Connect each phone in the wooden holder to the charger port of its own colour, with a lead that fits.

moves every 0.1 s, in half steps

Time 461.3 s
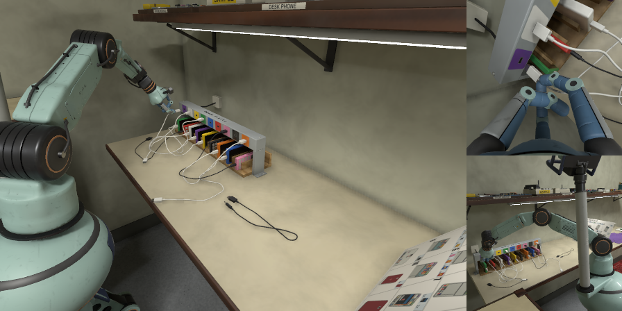C528 R425603560549580534439560448011t500529603i505497641m495497641e398522458

hold
hold
R504496501501500501500
R511492503
R514490503
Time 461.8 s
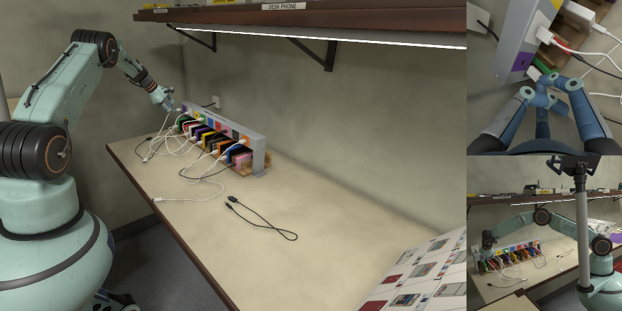C528 R426602561548580535438560449011t500529603i505497641m495497641e399522457

R511492503
R507496504
R506502506
R503506506
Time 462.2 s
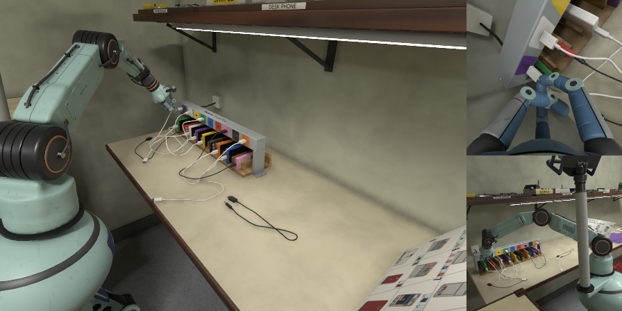C528 R428601562548580535438559449011t500529603i505497641m495497641e399522458

R500506506
R500504506
R501504504
R501504504
